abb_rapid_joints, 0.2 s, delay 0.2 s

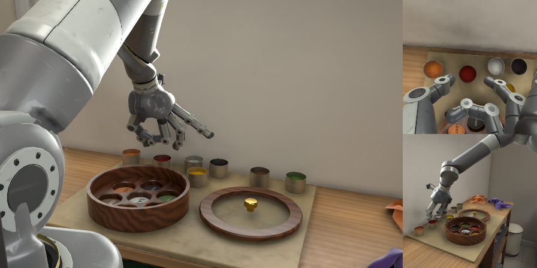R joints 18 51 32 83 -66 44 129, 804 8 105, 39 -11 -91, -18 -98 4, 61, tips 0 -43 176, 30 126 155, 0 41 178, -30 -25 119. Torso joints 755. Base. Camera -248 -234 498, 94 12 -33, 14 -99 3
MoveAbsJ [17.6,51.1,32.4,83.2,-66.4,44.0,128.7], vmax, fine, tool0;
g_MoveTo 61.0;
Set_thumb [0.0,-43.4,176.2];
Set_index [30.3,126.3,155.3];
Set_middle [0.0,40.9,178.4];
Set_ring [-30.3,-25.3,119.2];
Set_torso [754.7];
Set_base [0.0,0.0,0.0];

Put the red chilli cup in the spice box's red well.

MoveAbsJ [16.8,52.5,32.0,81.3,-66.3,44.3,128.1], vmax, fine, tool0;
g_MoveTo 60.5;
Set_thumb [0.0,-43.1,176.2];
Set_index [30.3,126.0,155.7];
Set_middle [0.0,40.7,178.3];
Set_base [-0.2,0.0,0.0];
